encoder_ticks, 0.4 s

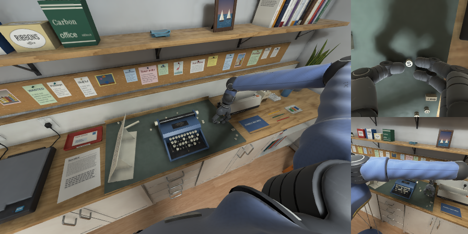R joints 99 68 -127 96 -61 0 -148, 661 -617 28, 0 1 -100, -8 -100 -1, 19, tips 0 -21 159, 15 20 160, -15 20 160. Torso joints 777. Base. Head -20 45. Camera 132 -38 795, 66 -24 -71, -34 -94 0
3174,2823,602,3139,1355,2053,359,19,0,-21,159,15,20,160,-15,20,160,777,0,0,2048,1821,2559

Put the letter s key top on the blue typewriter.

3173,2824,603,3140,1356,2052,359,9,0,-16,159,15,15,160,-15,15,160,777,0,0,2048,1822,2559
